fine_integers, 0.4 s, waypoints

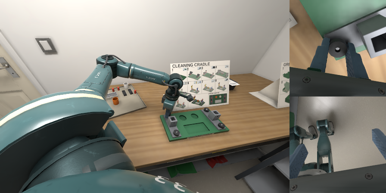R 329 -319 322, 0 0 -100, 0 -100 0, 110. L 437 269 46, 0 0 -100, -93 -36 0, 28. Base. Head 49 37. Camera 86 66 461, 52 61 -60, 76 -65 0
32892,-31867,32160,-31415,-11,-3,11000,43706,26862,4571,25861,-17805,-34,2793,0,0,0,8622,6484

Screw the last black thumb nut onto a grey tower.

32965,-31816,32153,-31416,-10,-4,11000,43746,26874,4090,25840,-17840,-24,2256,-29,19,-9,8620,6484
